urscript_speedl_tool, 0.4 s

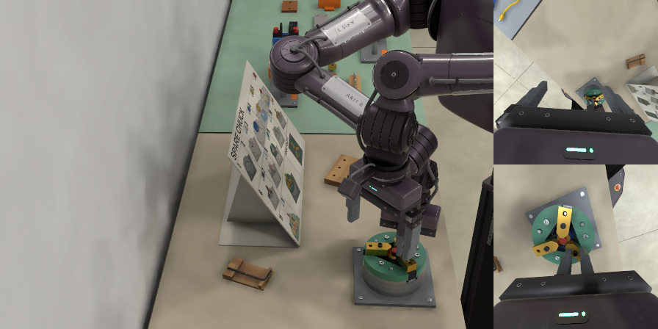R 277 1050 1052, 0 100 0, 93 0 -36, 15. L 176 794 839, 0 100 0, -63 0 78, 110. Base. Camera 1161, -3 61 79, 100 5 0

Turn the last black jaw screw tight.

speedl(in_tool([-0.001, 0.000, -0.002, 0.00, -0.01, -1.91]), a=5) # right
rq_move(221) # right
speedl(in_tool([0.000, 0.000, 0.000, 0.00, 0.00, 0.00]), a=5) # left
rq_move(0) # left
set_base([0.000, 0.000, 0.000])
